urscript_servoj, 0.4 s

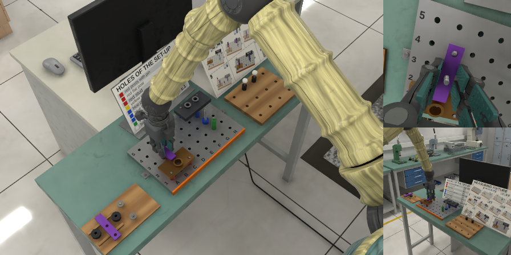R joints 126 21 -2 100 -25 -26 24, 726 -409 72, 0 0 -100, -34 -94 0, 25. Torso joints 766. Camera 274 266 1212, 28 -54 -79, -91 -42 -3
servoj([2.2001, 0.3680, -0.0344, 1.7447, -0.4328, -0.4521, 0.4159])
rq_move(197)
set_torso([0.766])

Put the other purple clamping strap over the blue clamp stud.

servoj([2.2029, 0.3681, -0.0347, 1.7454, -0.4316, -0.4542, 0.4146])
rq_move(168)
